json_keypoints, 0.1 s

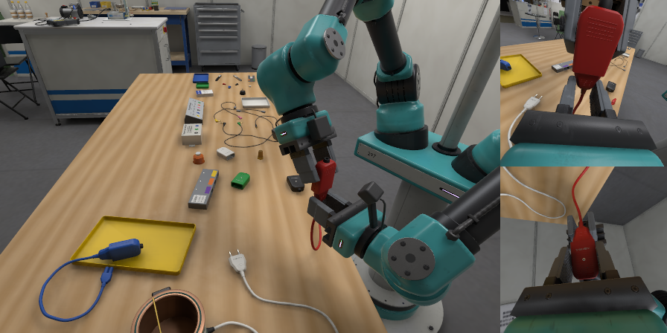R 692 25 1027, 1 60 -80, -100 0 -1, 40. L 692 43 963, 0 -100 1, -100 0 0, 26. Camera 1054 299 1324, -50 -67 -55, -81 59 2
{"right": {"points": [690.9, -46.9, 1122.8, 721.7, 24.8, 1026.9, 662.1, 24.8, 1026.3]}, "left": {"points": [691.5, 163.2, 961.9, 668.9, 43.1, 962.5, 714.8, 43.3, 962.7]}}

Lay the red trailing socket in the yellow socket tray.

{"right": {"points": [690.8, -45.0, 1117.0, 701.7, 25.6, 1020.0, 681.5, 25.6, 1019.8]}, "left": {"points": [691.6, 163.1, 968.7, 681.5, 43.1, 970.9, 702.1, 43.2, 971.1]}}
